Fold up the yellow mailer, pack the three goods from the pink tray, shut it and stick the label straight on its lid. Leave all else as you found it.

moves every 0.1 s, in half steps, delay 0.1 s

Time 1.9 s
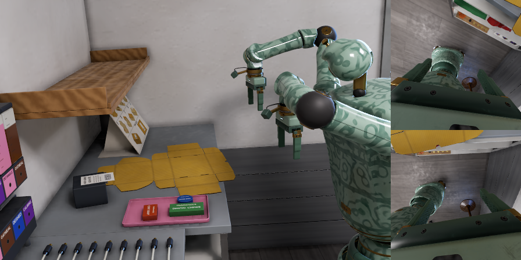C517 R559609674499600500481500598110e630542675 L570622568501600500482500598110e570567495

hold
R503494499 L502494501
R503484499e504488505 L503484499e511476502
R504470500e505474510 L503470499e519456500
R504456500499500502500e504462512 L504456500501500503500e523444501
R504448500e505456508 L504446500e525442502
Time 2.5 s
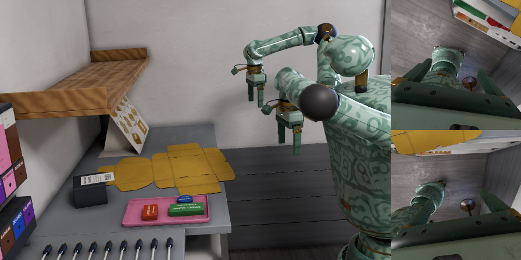C517 R559603674499600500481500598110e631537676 L571616568500600500482500598110e573559495

R502446501e503456507 L503446499e525442502
R500452500e502458508 L500452500e522448502
R500458500502500501500e500460507 L500458500e518452502
R500458500e500460507 L500458500e518454502
R500456500e500460507 L501456498e518454502
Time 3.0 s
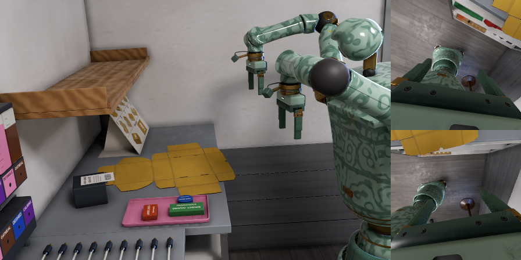C517 R559590674499600500481499598110e632526678 L571604568500600500482500598110e579545495

R501458498e500460507 L501458498e515456502
R501460498e499460509 L501460498e515456502
R500460500e497460508 L500460500e514454504
R500458500e496458507 L500456500e516454505
R500456500e496458507 L500456500e514454504
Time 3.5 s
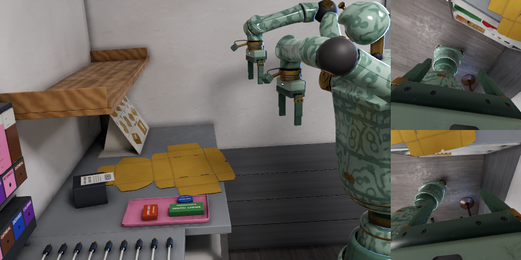C517 R559579674499600500481499598110e631515680 L571592568500600500482500598110e583533496

R498458499500500500500e495460508 L500460500e514456504
R498470499e494464510 L498470499499500497500e510462504
R498484499e494478510 L498482499e505476503
L498494499e502490501
hold
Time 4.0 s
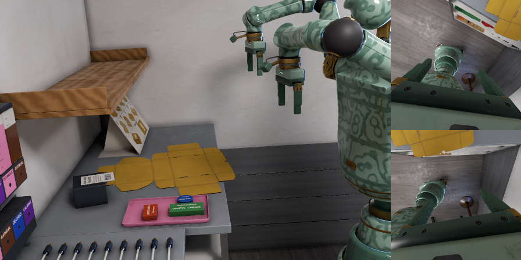C517 R559573674499600500481500598110e630507682 L570586568501600500482501598110e585525497

R500498500500500500500
hold
hold
hold
R503504502498498499500
R507516507498494496500
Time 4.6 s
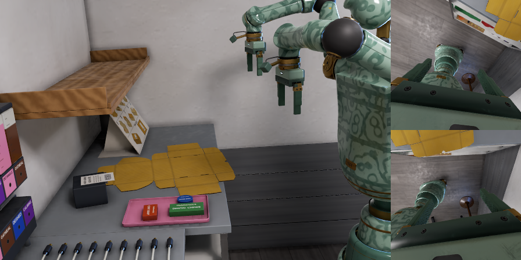C517 R559573674499600500481500598110e630508682 L570586568501600500482501598110e585525497

R509532513496488495500e496532528
R512546515494484494500e495548542
R515562514491478492500e493560548
R514574511489470491500e489572552
R512588503489464491500e480586554
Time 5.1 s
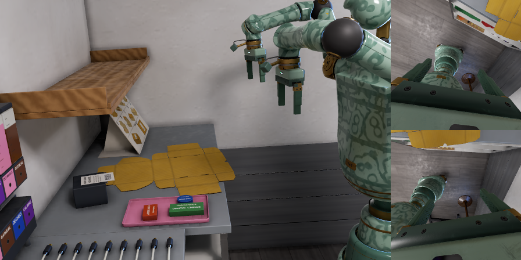C517 R561585677505600495467507594110e628521693 L570586568501600500482500598110e585525496

R508598491489458491500e472598551
R503604476489452491500e462608545
R498606458490444494500e456616536
R491604443489438495500e445620524
R487600428489434498500e437618510
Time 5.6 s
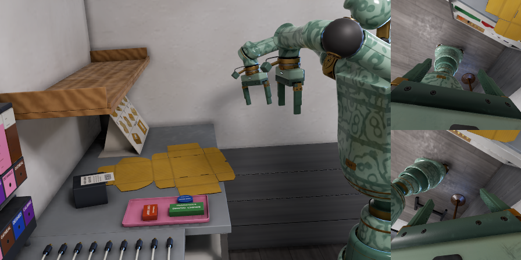C517 R562612672516598490431519570110e618550703 L570586568501600500482500598110e585525497

R481592414492430502500e428616495
R476580402492430505500e425612481
R475566394494430510500e421598467
R471552392494430513500e421582457
R473540393496434514500e425570450
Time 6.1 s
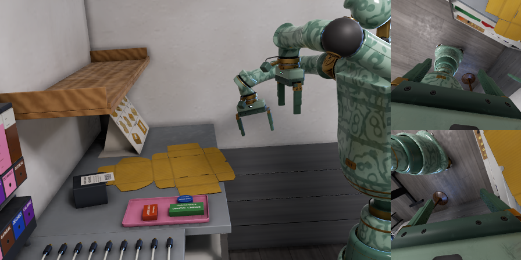C517 R556634647518598495403519513110e597577697 L570586568501600500482501598110e585525497

R475526397498440515500e432558447
R480516405499446516500e439548447
R483508418499454516500e450536452
R488504433499464513500e462526459
R492502450498474511500e473516469
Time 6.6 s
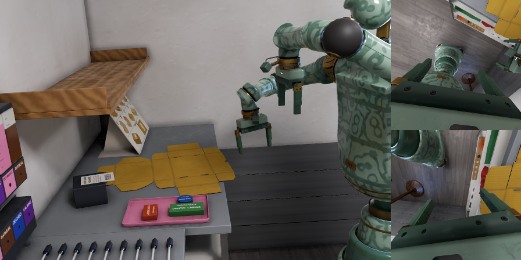C517 R550639623506600501407506464110e582589684 L570586568501600500482501598110e585525497

R494500468500482507500 L502500501
R498498485
hold
hold
hold
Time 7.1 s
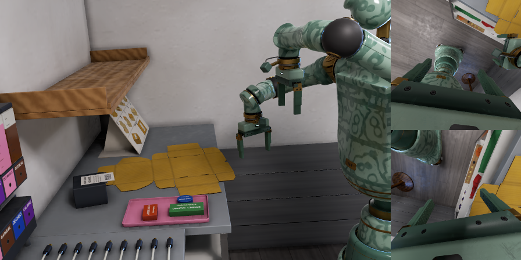C517 R549639617502600501411502454110e580590681 L570586568501600500482501598110e585525497

hold
hold
R502498501
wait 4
L505500503504498498500
L510502511508498495500e499504494
L515504517513496491500e497508493
L520504524517494487500e496510491
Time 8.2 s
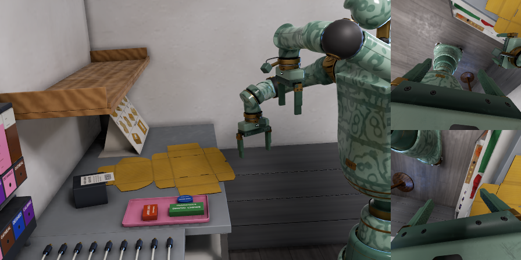C517 R549639617502600501411502454110e580590681 L572587569503600503481497598110e585526496

L526502533524490484500e495514485
L532498539529486480500e495518482
L537494547533482474500e492524483
L540488553536480469500e491528480
L541476559541474462500e493530474
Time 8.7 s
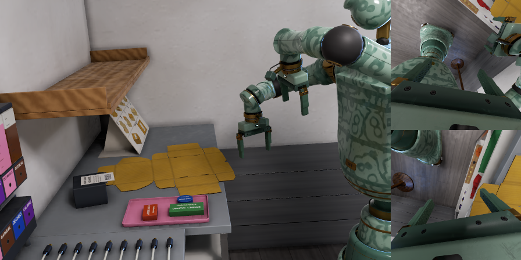C517 R549639617502600501411502454110e580590681 L579586579519594529466479592110e583531492

L537464561544468457500e493534470
L532450562546462449500e493538470
L524436560548458443500e494542468
L510426556547452437500e494548465
L490416550545446429500e496548465
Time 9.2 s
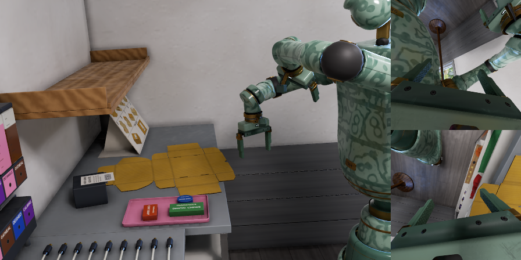C517 R549639617502600501411502454110e580590681 L587574595537561570428471563110e582541484

L467412538543442421500e499550464
R503500499 L443416523543438413500e501554465
L418424507540436407500e504554464
L396444489536434402500e505560465
L382470470533434398500e509560463
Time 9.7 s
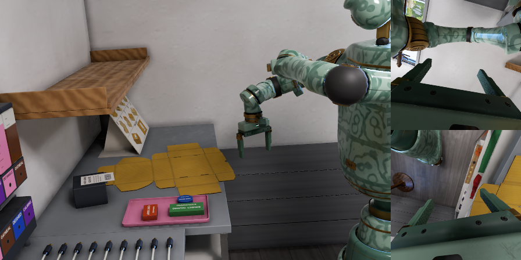C517 R549639617502600501411502454110e580590681 L573554602513508599404526511110e582553476

L374502452530432396500e512556465
L372538436524432395500e515556465
L382568421521432395500e518558464
L400602411515434394500e520556468
L424628403511436396500e523552467
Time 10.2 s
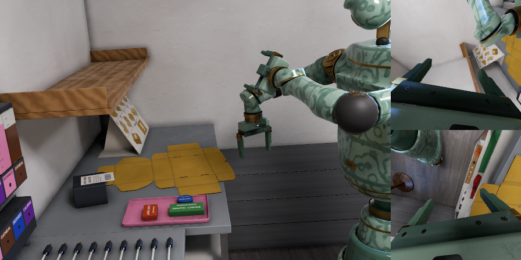C517 R549639617502600501411502454110e580590681 L544559589459499591460590483110e586565468

L454646397506438400500e525548471
L483656395500438403500e525546476
L514654395494442409500e525540476
L541650398488448414500e527538477
L562638402484454421500e527534479
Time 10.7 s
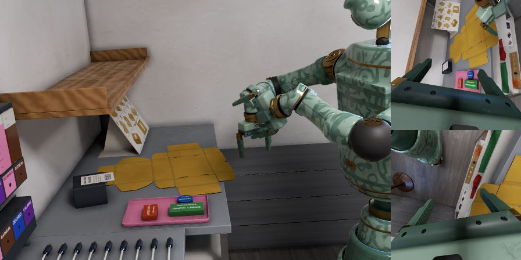C517 R549639617502600501411502454110e580590681 L536600560436553555560580493110e594579459

L579624405479458428500e526530481
L589608412478464434500e525528483
L592588418478470441500e524524484
L590572424476474447500e523520486
L588556432477480455500e521518489
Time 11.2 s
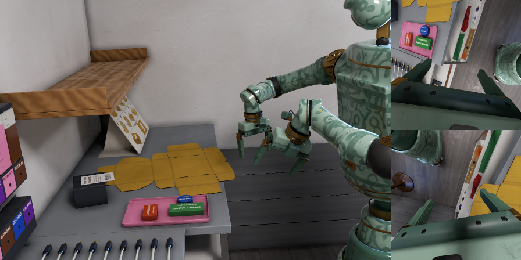C517 R549639617502600501411502454110e580590681 L557628537466590526594533509110e601587454

L581542440478484460500e518516490
L572532446479488466500e517514492
L561524456482492472500e514512492
L551516464485494479500e513510494
L541512472487496483500e509508496
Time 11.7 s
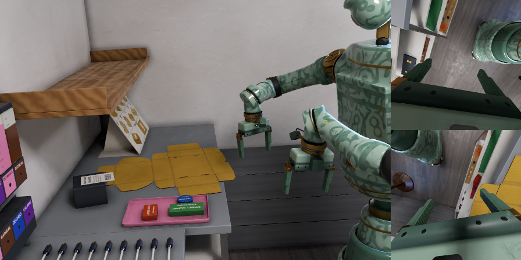C517 R549639617502600501411502454110e580590681 L576638523493600506598505517110e606591452

L530508479490498486500e507504497
L519504486494500491500e504502498
L510502492
hold
hold
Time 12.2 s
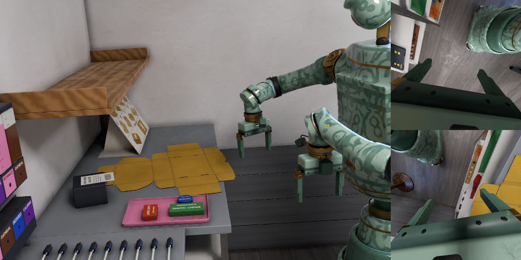C517 R549639617502600501411503454110e580590681 L581639519502600500598498518110e608591451

hold
B501499500
B503495498
B507489496
B511482494
B514476491
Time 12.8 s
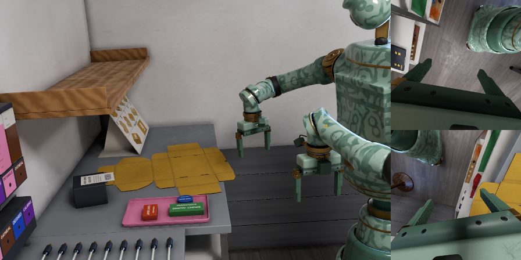C517 R547639620502600501411502455110e578590685 L579639522501600501598499517110e603591455

B517470489
B520466488
B523461487
B525458485
B527454484
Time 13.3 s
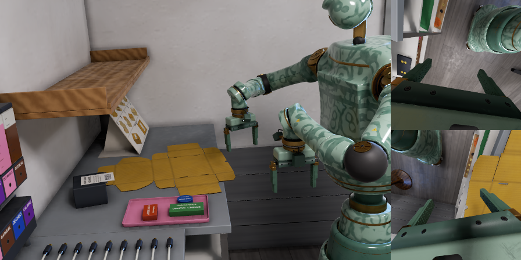C517 R536639640502600501409502459110e569590705 L563639541502600500599498513110e584591474

B528452483
B528451483
B528452482
B528453483
B528454484
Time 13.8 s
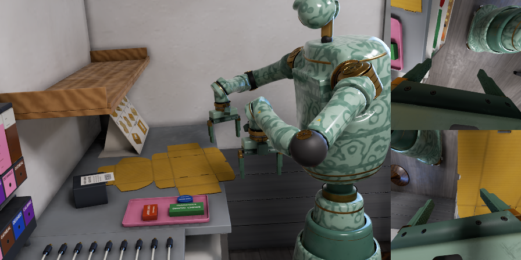C517 R522639670502600501406502465110e559590733 L543639569502600500600498507110e559591501

B526456485
B524459485
B521464487
B519469489
B516474491
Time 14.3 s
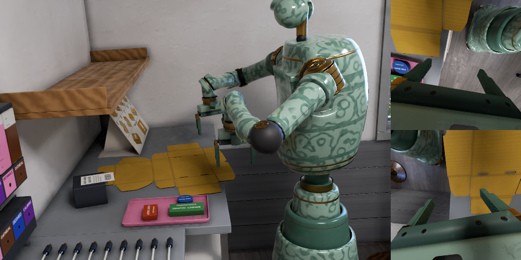C517 R511639696502600501405502470110e551590756 L527639594502600500600498501110e540591525

B512479492
B508486495
B504493497
hold
hold
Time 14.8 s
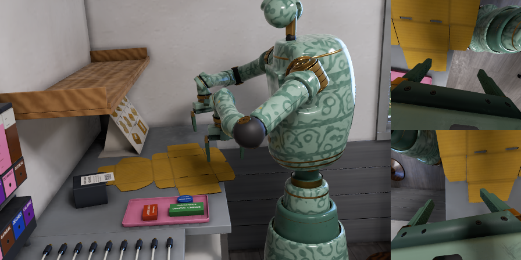C517 R507639706502600501404502472110e550590764 L521639604502600500600498499110e534591532

hold
hold
R497524501500500500464 L500526500500500500464
R496550500500500500460 L501554498500500500460
R496564500500500500460 L502568497500500500460
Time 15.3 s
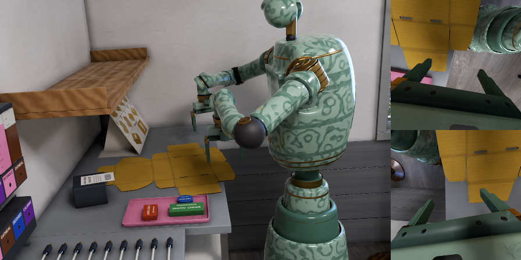C517 R507643706503600501404503472093e550593763 L521643604502600500600498499086e536595532

R497564501499500502460 L504568498500502500460
R498570499499500502460 L503574499500502500462
R500570500502500501485 L501572498
R500550500 L501552498
R500526500 L501526498
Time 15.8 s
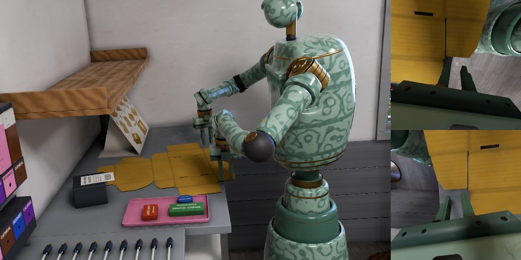C517 R506660706503600501404503472024e553601759 L522662603503600500600497499024e542605533

R500508500499500502500 L500508500
hold
hold
R502504497499496497500 L501506510499502497500
R503502492500492496500 L500502519500506496500
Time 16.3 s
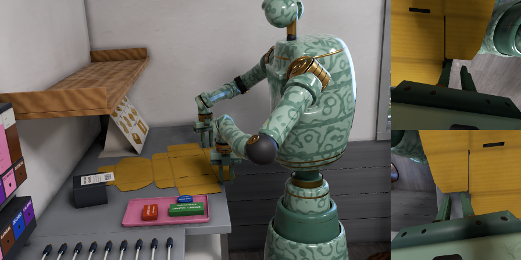C517 R506661706501600501404501472024e553602760 L521663603501600500600499498023e542605534

R503500488500492496500 L499500523e493512519
R503500488499494502500 L498500518502506501500
R504498490488496526500 L500496507502504527500
R504492490482502548500 L502492508504498550500
R509490489487524539500 L507488511502476542500
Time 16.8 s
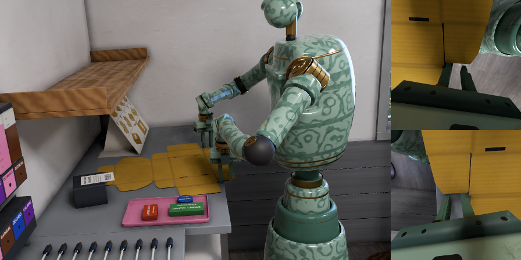C517 R506661705490599498406490468024e560601763 L521663606490600499599510495023e544609535

R510490485494544517500 L504486512502456520500
R502480485497536501500 L499478513503464502500
R502466485497516493500 L499466513504484493500
R505456477495500492500 L499454521504498493500
R506454468496494495500 L497452531504504498500
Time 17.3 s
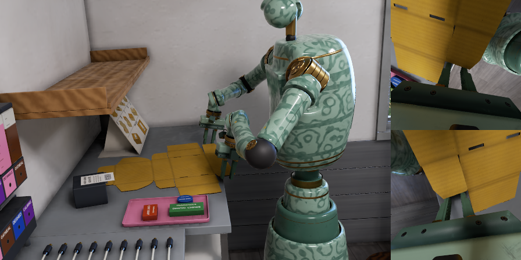C517 R507655704479598499403479490024e559601763 L521657607480598495596520518024e541608538

R507458452e470508481 L495458546
R509466437494498498500 L492466561506502502500
R512482425489498498500 L491482575511502502500e471510557
R512496420485498498500 L489494581513504501500e487524558
R511512422482498498500 L490512576517504503500e505538548
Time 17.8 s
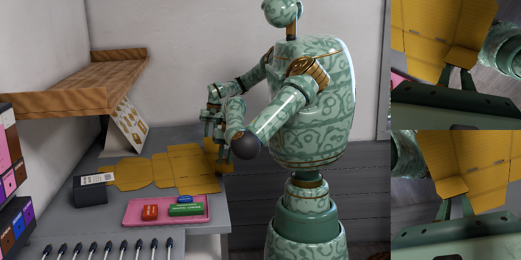C517 R509647689481598494403480488024e551605756 L520649622480598501597520516024e532608551

R510526431482496498500 L492528568517504503500e519544538
R511542445488496500500 L493544552512502503500
R507550459 L494550539
R505540477 L498540522
R503522492 L499522509
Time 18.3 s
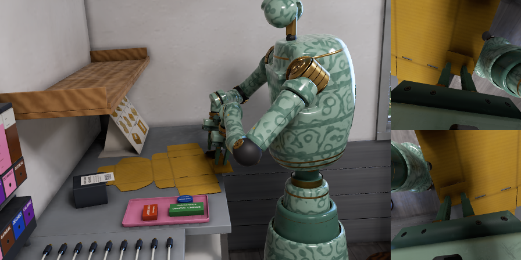C517 R511657674482597484403480488024e552614748 L518658636478597510597520516024e536617559

R501508498
R502498501 L500498496
R499474513 L502474485
R495448530 L505450470
R492444550509502501500 L508444450492498497500
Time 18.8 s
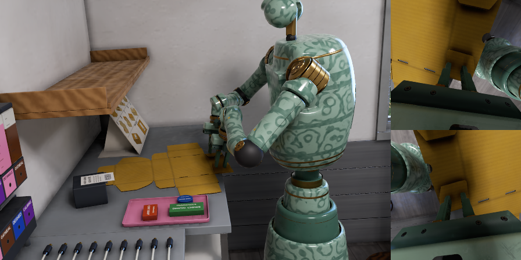C517 R511655676482597483403480488024e551611751 L518656635478597511597520516024e535615557

R489458566514504500500 L508458432484498495500
R476486579520500491500 L500484415481500488500
R459510583520494484500 L485508408484504480500e515476439
R427518560515492484500 L448518422489508479500e520490453
R397516532507492488500 L411516442495510485500
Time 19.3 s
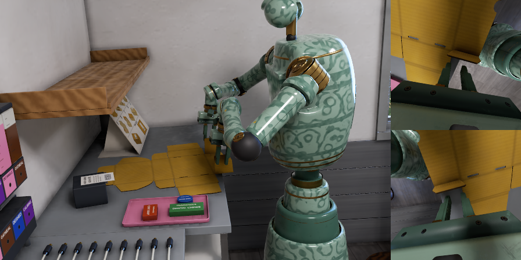C517 R504650694489599497402488484024e548602756 L516651616488599500599512513024e535607544

R381514512504492493500e442512442 L392514453499508490500
R380514507502490494500e439512431 L387512457500508493500
R381514505502490494500 L389512458500510493500
R380512507503492495500 L389512458500510493500
R383514506503492495500 L394512462500508496500
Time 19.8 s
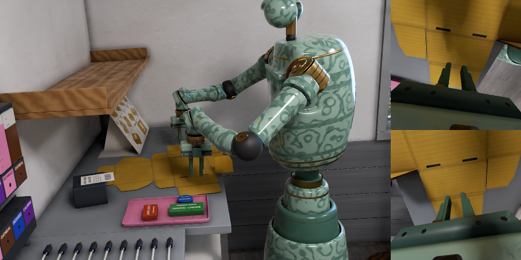C517 R473654698498600499403498476024e532603738 L488655604499600500600501504024e532605546

R390516506503492495500 L399514465500508496500
R415526503501494498500 L422524474
R443536500502496501500 L447536483500502500500
R469532500 L474532493499502502500
R487518499 L487518499
